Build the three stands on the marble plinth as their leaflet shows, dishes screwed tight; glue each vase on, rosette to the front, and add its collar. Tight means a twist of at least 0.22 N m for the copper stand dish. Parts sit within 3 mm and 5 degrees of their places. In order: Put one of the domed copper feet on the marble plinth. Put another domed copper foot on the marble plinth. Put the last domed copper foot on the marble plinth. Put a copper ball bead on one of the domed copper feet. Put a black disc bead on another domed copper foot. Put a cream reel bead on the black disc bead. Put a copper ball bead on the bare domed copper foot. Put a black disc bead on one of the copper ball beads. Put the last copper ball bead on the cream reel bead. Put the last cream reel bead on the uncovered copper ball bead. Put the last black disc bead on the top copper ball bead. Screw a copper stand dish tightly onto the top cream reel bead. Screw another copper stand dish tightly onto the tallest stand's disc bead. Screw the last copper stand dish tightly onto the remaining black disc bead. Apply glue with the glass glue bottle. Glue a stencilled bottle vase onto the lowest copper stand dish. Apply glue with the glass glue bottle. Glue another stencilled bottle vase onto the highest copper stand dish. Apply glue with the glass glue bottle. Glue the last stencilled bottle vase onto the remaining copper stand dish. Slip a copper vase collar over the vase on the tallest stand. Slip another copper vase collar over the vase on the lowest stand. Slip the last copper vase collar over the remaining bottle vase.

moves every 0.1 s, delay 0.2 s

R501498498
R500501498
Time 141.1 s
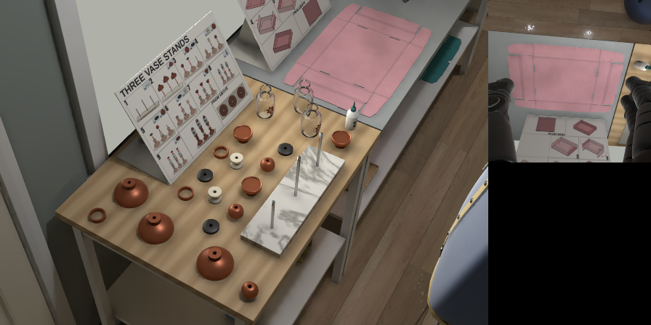C548 R624763665499600500449500414152t500408677i515590678m485590678e710647602

R500507498e498511502
R500512498e498517502
R501512498e499518502
Re498510502
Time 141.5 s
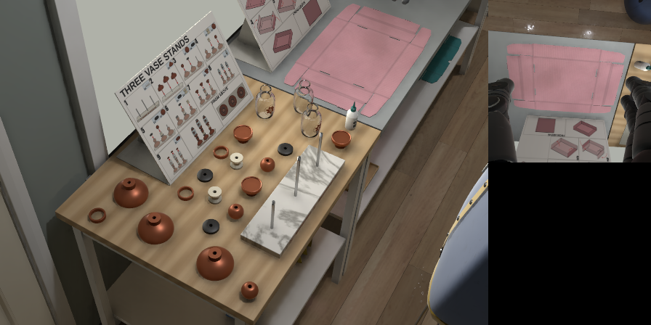C548 R624767665499600500449500414152t500408677i515590678m485590678e710650602

hold
R500498498
hold
hold
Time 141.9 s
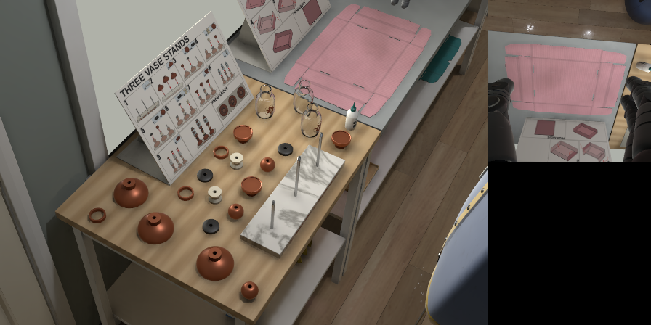C548 R624768665499600500449500414152t500408677i515590678m485590678e710652602

hold
B502506495
B505517487
B509530476
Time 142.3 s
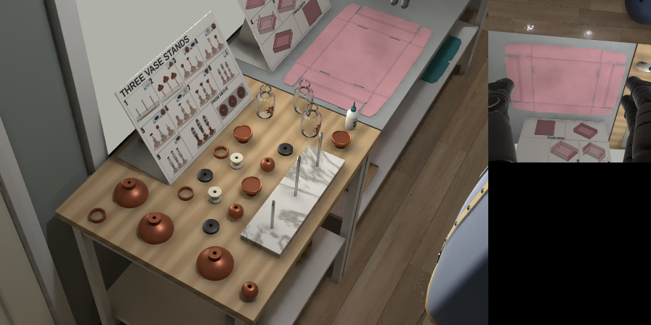C548 R625769665499600500449500414152t500408677i515590678m485590678e710652601

B512541467
B516550460
B518557455
B519561451
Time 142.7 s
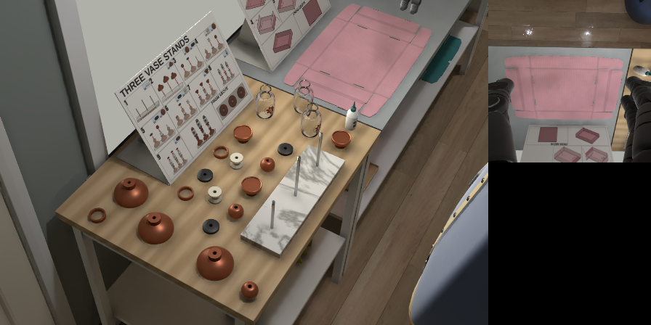C548 R633768654499600500441500419152t500408677i515590678m485590678e713652584

B519562450
B519559453
B517553458
B514545464
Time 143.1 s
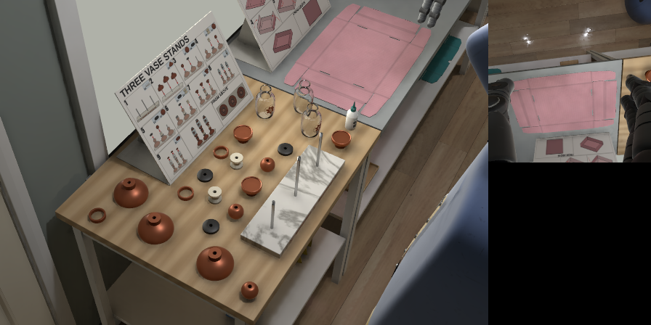C548 R645768637499600500431500428152t500408677i515590678m485590678e714652556

B510534473
B506521483
hold
hold
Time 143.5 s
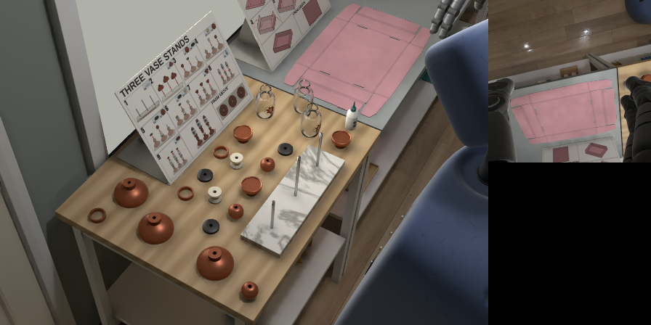C548 R650768627500600501425500434152t500408677i515590678m485590678e714653541

hold
hold
R497495496
hold
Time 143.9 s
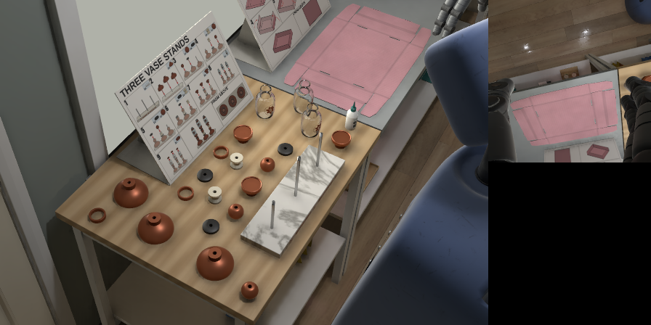C548 R652769626499600500425500434152t500408677i515590678m485590678e714652539

hold
hold
hold
R500498498
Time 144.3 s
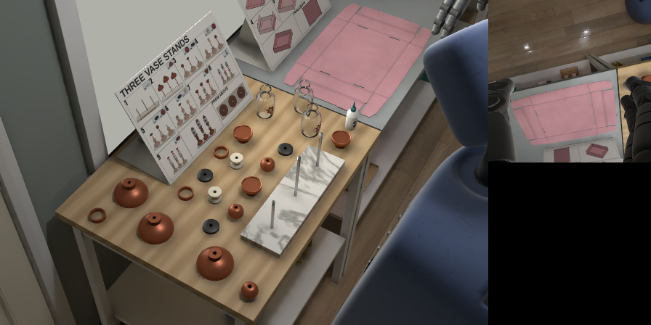C548 R651768626500600500425500434152t500408677i515590678m485590678e713652539

hold
hold
R500498498
R500499498500501501500
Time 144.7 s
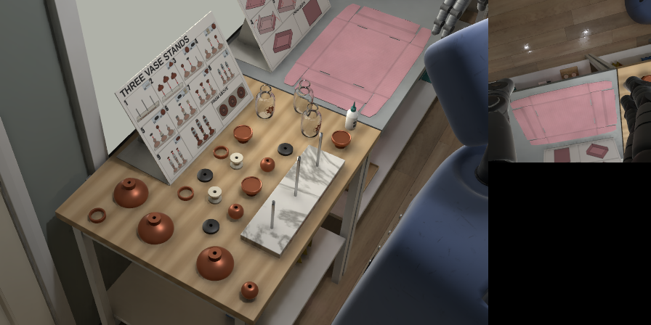C548 R651768626500600500425500434152t500408677i515590678m485590678e714652539

hold
R501499498501501501500
R501498498501501501500
R501498498501502501500
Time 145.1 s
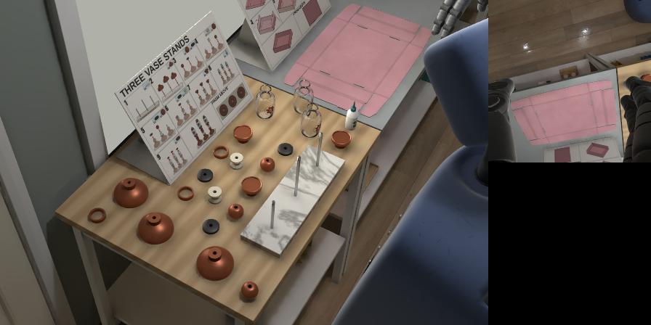C548 R652768626498600501424499435152t500408677i515590678m485590678e715653538

R501499498500502501500
R500499498500502502500
R500499498500502502500
R500499498501502502500
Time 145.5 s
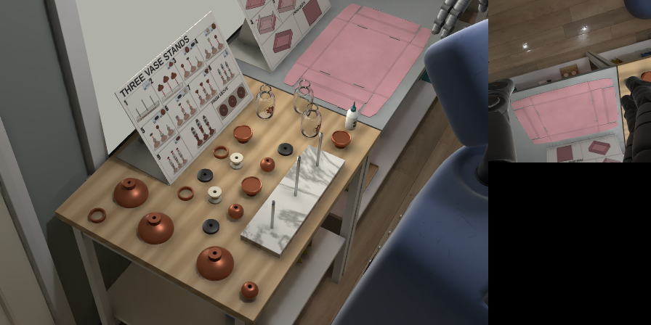C548 R652769626496600501422498437152t500408677i515590678m485590678e717655538

R500500498501502502500
R500500498501502503500e505507499
R500500498500502503500
R500499498500503503500
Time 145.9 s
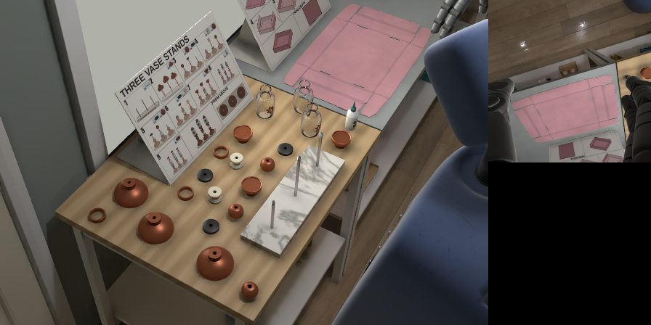C548 R652769626493600502421496439152t500408677i515590678m485590678e720657536

R499500498501503503500
R499500498501503503500
R498500498501503503500
R497501498500503503500
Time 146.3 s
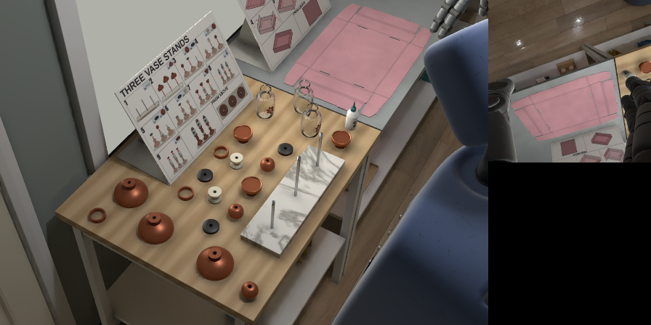C548 R652770626489599503418493443152t500408677i515590678m485590678e723660535

R497501498500503504500
R497501498500503504500
R496501497501503504500
R495502497500503504500
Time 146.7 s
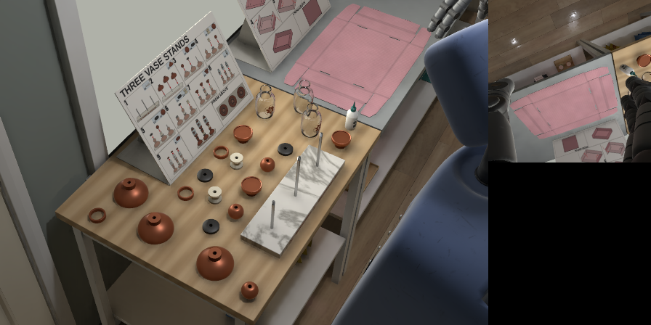C548 R650771626484599504416488446152t500408677i515590678m485590678e726664533

R494501498500504504500e507516500
R493501499500504504500e507519501
R492501499500503505500e508519500
R491502498500503505500e507518500
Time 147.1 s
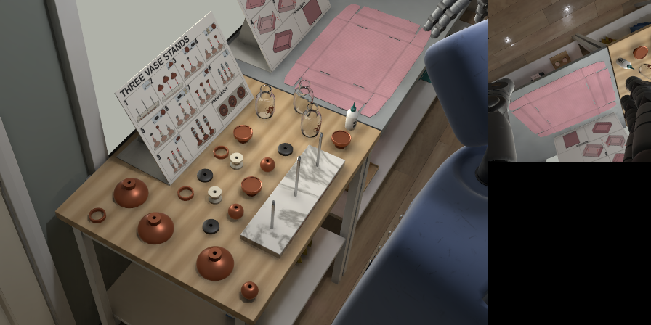C548 R648772626478598505414484451152t500408677i515590678m485590678e729669532

R490502498500503505500e507519500
R489502498500503505500e505518501
R488501498500503505500e505519501
R487501498500503505500e505519501
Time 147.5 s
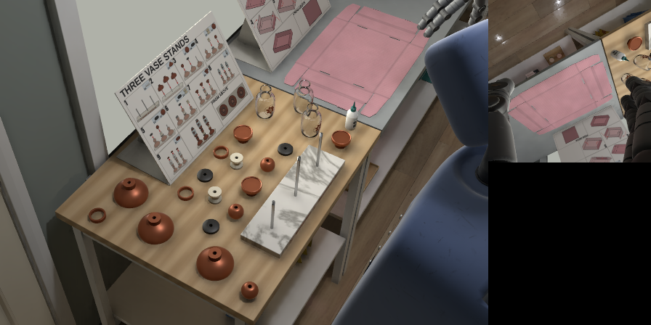C548 R644774626471596506414477455152t500408677i515590678m485590678e732676532

R485501498500503505500e504519502
R485500499500503506500e503521503
R483500499500503506500e503522503
R482500499500503506500e501521504
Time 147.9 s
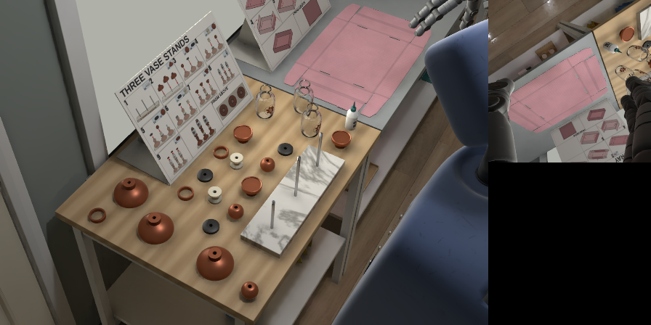C548 R639774626466594507414472458152t500408677i515590678m485590678e733681532

R481499499499503506500e501520504
R479498499499502506500e500520505
R478498499499502506500e498519506
R476497498500502506500e498518505
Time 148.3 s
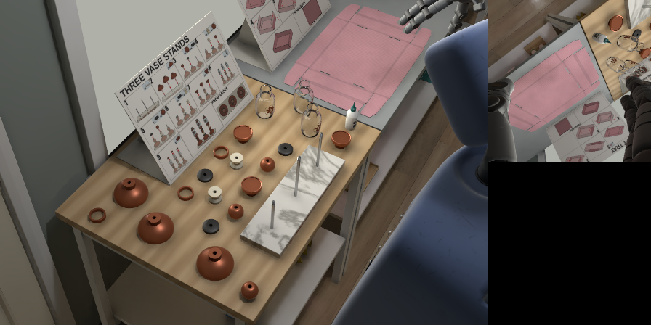C548 R630775626457590507415463462152t500408677i515590678m485590678e734691533

R475496498500502506500e498517505
R474494498499502506500e497519507
R473495498499502506500e495518508
R472493499499502506500e495516508
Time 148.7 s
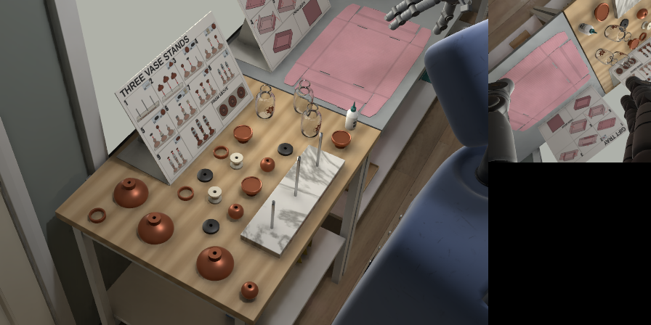C548 R619774626450586508417455465152t500408677i515590678m485590678e734698536

R471493498499501506500e493516509
R470491497499501506500e493515509
R469490497500501506500e492514510
R469489497500500506500
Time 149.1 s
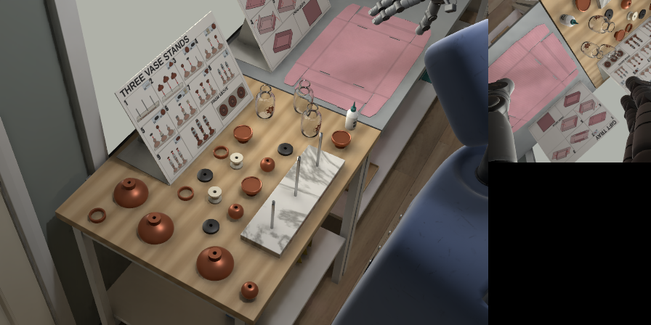C548 R607771626443582507421448468152t500408677i515590678m485590678e731705539

R468488496499500506500
R468489495499500505500
R468490494500499505500e490511511
R468491492500498505500
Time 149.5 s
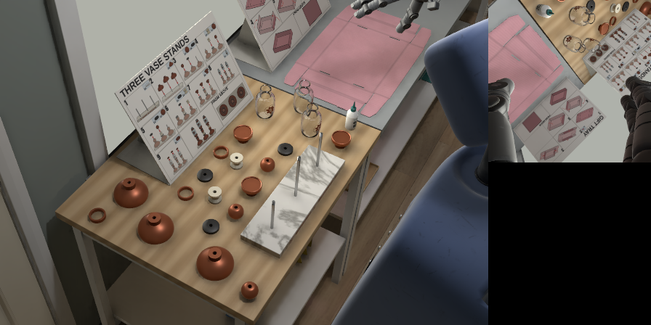C548 R595768625438578507424442469152t500408677i515590678m485590678e728709542

R469492490500497504500
R469495489500495503500
R470497487500494502500e485506514
R471500485500494501500
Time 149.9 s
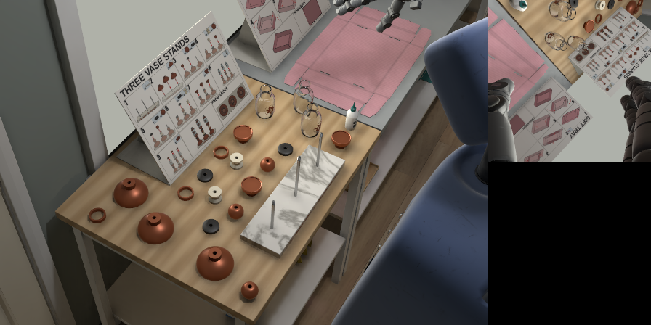C548 R582765622433574505429438466152t500408677i515590678m485590678e723714547

R470500482501492500500e485494513
R470503481501491499500e482496514
R473504481502490499500e482497515
R471506478502489498500e479498516
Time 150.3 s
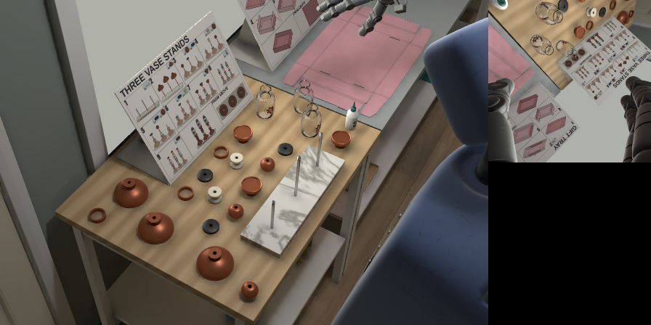C548 R571766618433574499432438460152t500408677i515590678m485590678e716717553

R474506479502489497500e479500514
R478505481503490498500e482499513
R479504481503490498500e482498512
R480503481503490497500e481493511
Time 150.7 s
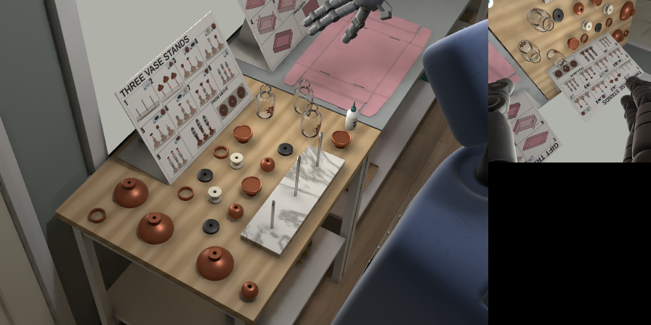C548 R559769609436576490439442447152t500408677i515590678m485590678e706716560

R481503481503490497500e480495514
R482501482503490497500e480494513
R484502482503490497500
R485501483503490497500e482489511
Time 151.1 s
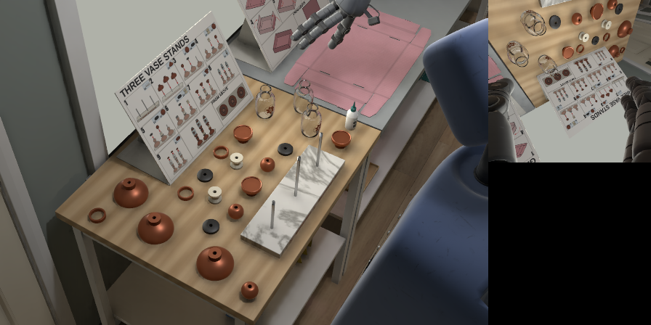C548 R551771601441579485445446436152t500408677i515590678m485590678e698713565

R486501483503490496500e481487511
R487498485504491496500e482485510
R489499485504491496500e483487509
R490498487504491497500e483485507
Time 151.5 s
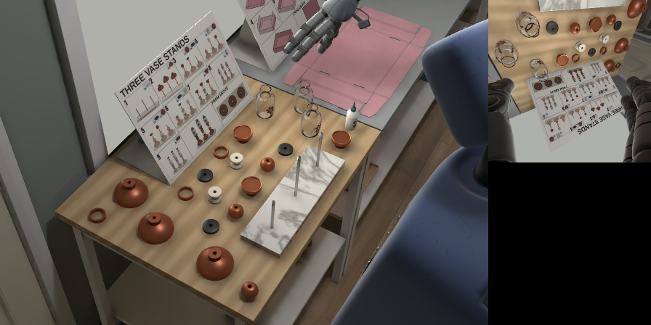C548 R545772595447583481452452426152t500408677i515590678m485590678e691708569

R492499487504491496500e482485507
R493498488504491496500e484486507
R494497489504492496500e485486506
R495497490504492496500e484484505
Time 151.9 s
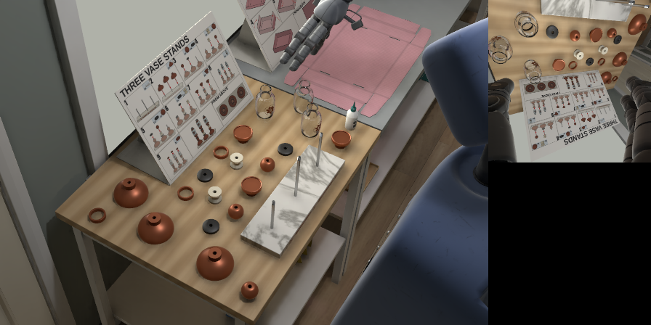C548 R541772590454586479460459418152t500408677i515590678m485590678e684702572

R497497491504492495500e486481504
R498496492504492495500e485482504
R499495493504493496500e485483503
R500496493504493496500e487481502
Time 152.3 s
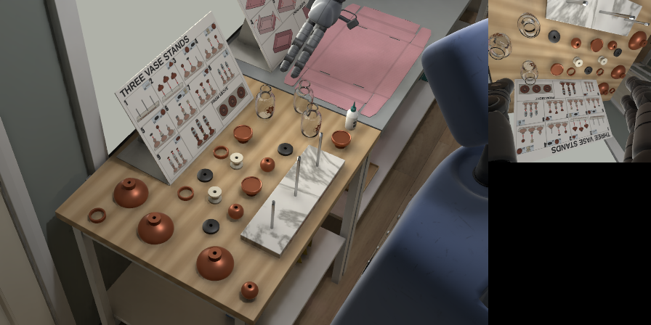C548 R540772587462590479468466412152t500408677i515590678m485590678e678694574

R501496494505493495500e487482502
R502495495505494495500e487482501
R502494496504494495500e488482501
R503494497504494496500e490480499
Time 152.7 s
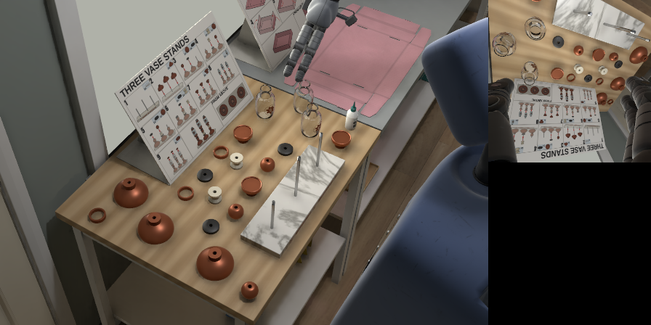C548 R541771585469593482475474407152t500408677i515590678m485590678e672686574

R504494498504495496500e490482499
R505494498504495495500e490482499
R505493499503495495500e490482499
R505493499503495496500e491482498
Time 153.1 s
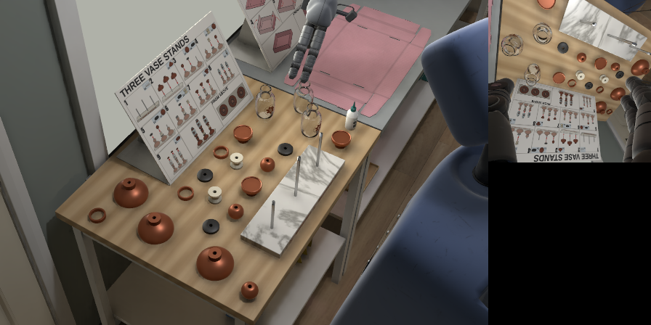C548 R542769585475596485480479404152t500408677i515590678m485590678e670680574

R506493500504496496500e493483497
R507493500504496496500e493484497
R507492500503496496500e493485497
R506493500503497496500e493485497
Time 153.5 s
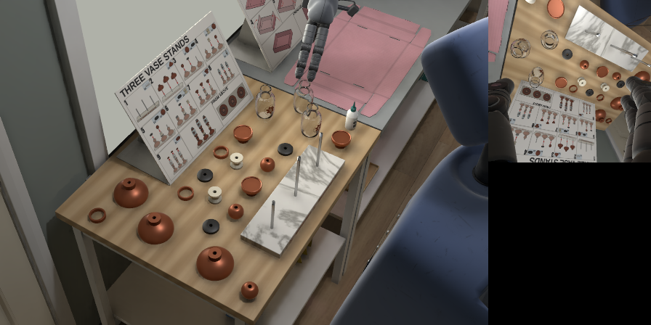C548 R545767586483598488486486402152t500408677i515590678m485590678e666670572

R507493501503497496500e493485497
R507492501503497496500e494486497
R507492501503497496500e495487497
R507493501503497497500e495488496
